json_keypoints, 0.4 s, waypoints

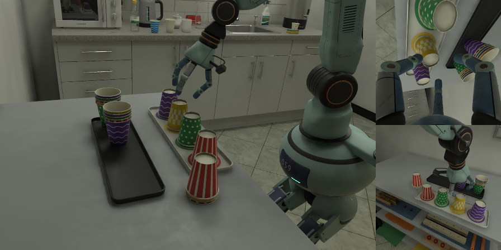R 414 -136 997, 38 -10 -92, 90 -20 40, 71, tips 0 -44 147, 37 22 146, -37 22 146. Base. Camera 756 667 1306, -37 -82 -44, -92 38 7
{"arm": {"points": [368.2, -124.4, 1107.0, 373.6, -127.5, 978.9, 454.8, -145.2, 1014.8], "thumb": [0.0, -43.6, 146.6], "index": [37.3, 21.9, 146.3], "middle": [-37.2, 21.5, 146.1]}, "base": [0.0, 0.0, 0.000]}

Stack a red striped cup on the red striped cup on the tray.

{"arm": {"points": [390.2, 10.6, 1098.8, 394.9, 10.8, 970.5, 478.9, 15.1, 1006.1], "thumb": [0.0, -43.9, 146.7], "index": [38.1, 21.9, 146.4], "middle": [-37.4, 21.8, 146.2]}, "base": [-0.1, -0.1, 0.000]}
